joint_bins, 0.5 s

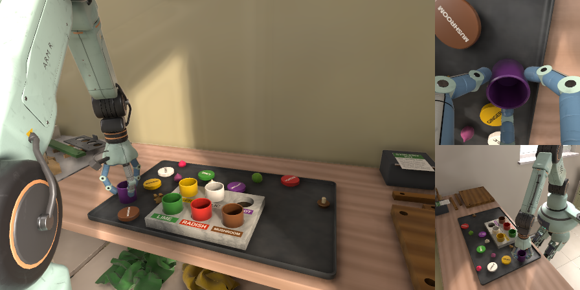R joints -29 32 105 -7 36 -26, 413 236 884, 1 0 -100, 50 87 0, 49, tips 0 -32 147, 29 16 147, -28 16 147. Torso joints 278. Base. Camera -128 -295 1267, 86 37 -35, 38 -92 -5

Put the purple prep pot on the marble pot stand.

128 125 129 128 130 128 55 128 133 126 120 123 125 135 124 125 128 128 128 128
